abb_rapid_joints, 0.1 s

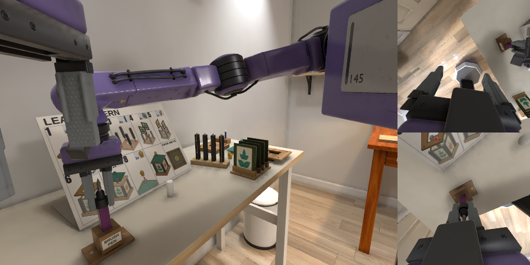R joints 77 -2 102 34 -75 -105 131, 639 -34 110, 0 0 -100, -88 -47 0, 22. L joints 143 7 19 85 1 -73 41, 560 176 277, 0 0 -100, 0 -100 0, 94. Torso joints 789. Base. Camera 442 328 319, -1 -98 -22, -100 2 -5
T_ROB_R: MoveAbsJ [77.3,-2.4,102.3,34.1,-74.6,-104.9,130.8], vmax, fine, tool0;
T_ROB_R: g_MoveTo 22.1;
T_ROB_L: MoveAbsJ [142.7,7.3,18.8,84.8,1.2,-73.1,40.6], vmax, fine, tool0;
T_ROB_L: g_MoveTo 94.0;
Set_torso [788.9];
Set_base [0.0,0.0,0.0];

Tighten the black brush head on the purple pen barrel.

T_ROB_R: MoveAbsJ [77.4,-2.4,101.9,34.1,-74.2,-104.7,134.5], vmax, fine, tool0;
T_ROB_R: g_MoveTo 0.5;
